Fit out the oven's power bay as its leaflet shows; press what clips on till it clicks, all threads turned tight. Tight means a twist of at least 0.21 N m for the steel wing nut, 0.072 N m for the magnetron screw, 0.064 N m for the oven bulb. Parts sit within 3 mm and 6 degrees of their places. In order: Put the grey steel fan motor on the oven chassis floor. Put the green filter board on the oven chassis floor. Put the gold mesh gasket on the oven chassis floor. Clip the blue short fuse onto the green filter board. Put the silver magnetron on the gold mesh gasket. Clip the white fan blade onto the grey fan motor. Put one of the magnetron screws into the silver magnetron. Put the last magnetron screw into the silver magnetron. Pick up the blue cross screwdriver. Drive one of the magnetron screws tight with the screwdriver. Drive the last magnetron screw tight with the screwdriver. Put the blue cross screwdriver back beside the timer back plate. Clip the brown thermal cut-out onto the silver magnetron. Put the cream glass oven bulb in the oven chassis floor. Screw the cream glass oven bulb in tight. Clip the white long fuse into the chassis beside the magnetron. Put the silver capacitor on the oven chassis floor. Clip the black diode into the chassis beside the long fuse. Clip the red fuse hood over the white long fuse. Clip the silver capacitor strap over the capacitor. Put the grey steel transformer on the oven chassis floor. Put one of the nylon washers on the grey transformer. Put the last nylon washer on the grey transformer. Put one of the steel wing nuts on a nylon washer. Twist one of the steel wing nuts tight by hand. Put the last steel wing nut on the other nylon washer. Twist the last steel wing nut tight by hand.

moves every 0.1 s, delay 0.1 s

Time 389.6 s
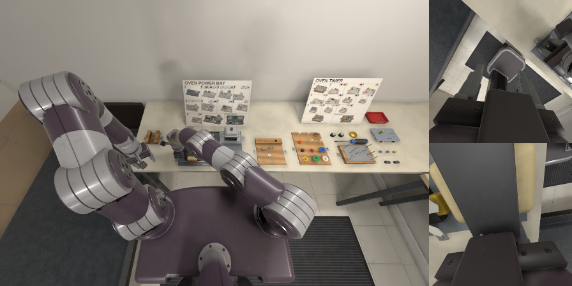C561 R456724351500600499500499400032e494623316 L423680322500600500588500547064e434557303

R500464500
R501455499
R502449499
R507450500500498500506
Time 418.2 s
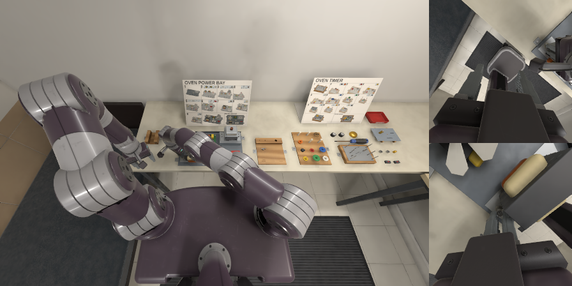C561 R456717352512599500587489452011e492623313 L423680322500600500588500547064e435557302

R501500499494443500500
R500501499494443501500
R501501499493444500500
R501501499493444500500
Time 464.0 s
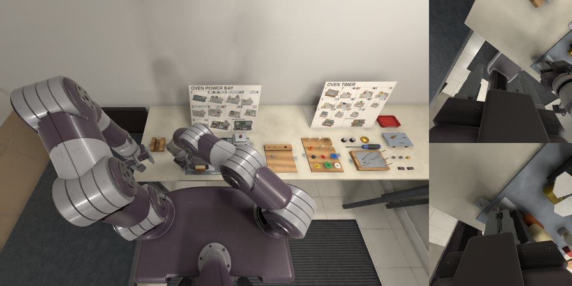C561 R468719334514599500559492580011e492606304 L423679316500600500588500547064e436555292

R495480498500500503500
R495476499500500506500
R498474499500500507500
R500474499500500507500
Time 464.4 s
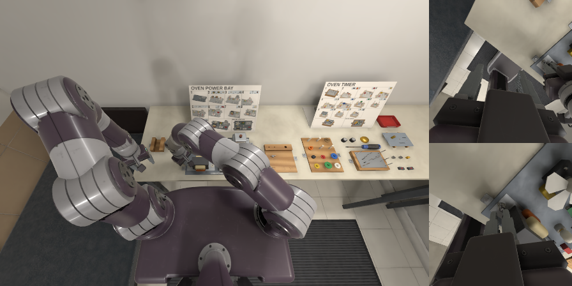C561 R466709334507600500559496581011e494594304 L423679316500600500588500547064e436555292

R500474499500500507500
R501470498
R503465498500499501510
R510459498500498500500
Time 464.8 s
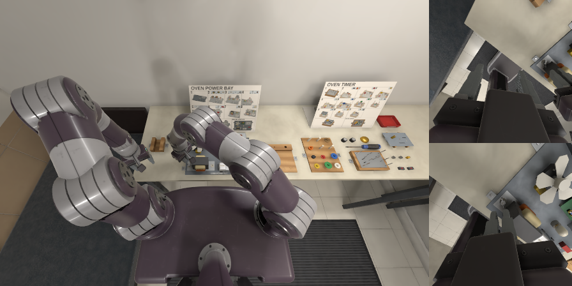C561 R466699334500600500559500581011e497585303 L423679316500600500588500547064e436555292

R521458498500496499500
R537470497500494499500
R551485497499492499500
R557495497499491499500
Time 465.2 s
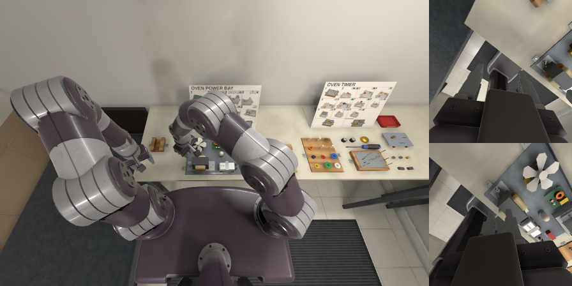C561 R475683333499600501554500584021e505569300 L423679316500600500588500547064e436555292

R558499497500491499500
R558501496500491499500
R558501496500492499500
R558501496501492499500
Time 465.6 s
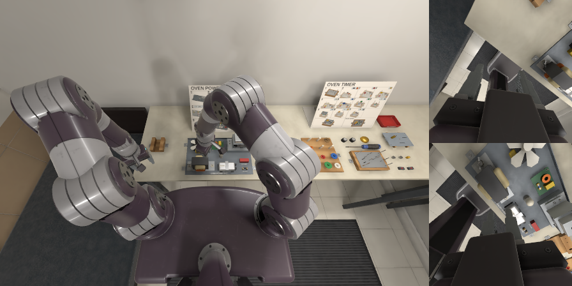C561 R498681332499600500542501591021e518562302 L423679316500600500588500547064e435555292

R558501496501492498500
R559501495500491498500
R559501496500491499500
R558502497500492499500
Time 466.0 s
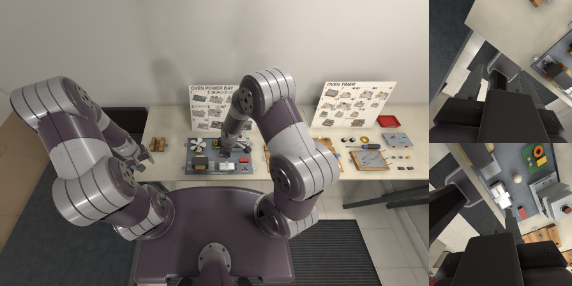C561 R523681331499600500531500595021e532558304 L423679316500600500588500547064e435555292

R558502496500492499500
R559501495500492498500
R559501496500492498500
R558501495500491499500
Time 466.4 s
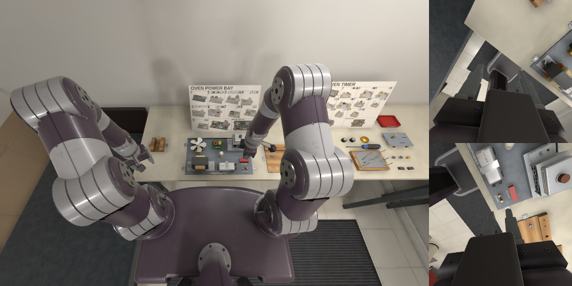C561 R547681330499600500519500598021e549557305 L423679316500600500588500547064e435555292

R558501496500491499500
R558501497500491499500
R556502500500492499500
R546501516500492499500
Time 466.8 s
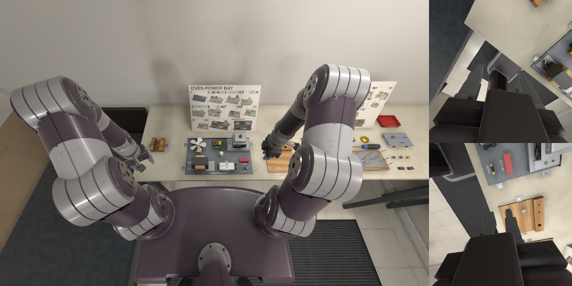C561 R571681329499600500505500600021e566557304 L423679316500600500588500547064e435555292

R532501533500493499500
R511502545500495499500
R493504550500497499500
R485512548501498499500 L499501498
